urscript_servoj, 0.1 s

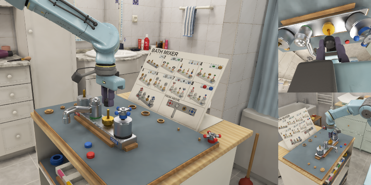R joints -34 33 -44 98 7 70 -39, 562 29 933, 0 0 -100, 0 -100 0, 24. Torso joints 421. Base. Camera 188 -541 1179, 64 70 -30, 75 -66 4
servoj([-0.5872, 0.5707, -0.7741, 1.7184, 0.1227, 1.2217, -0.6822])
rq_move(169)
set_torso([0.421])
set_base([0.000, 0.000, 0.0000])

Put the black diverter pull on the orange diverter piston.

servoj([-0.5816, 0.5769, -0.7691, 1.7281, 0.1349, 1.2046, -0.6849])
rq_move(255)
set_base([0.000, 0.000, 0.0001])
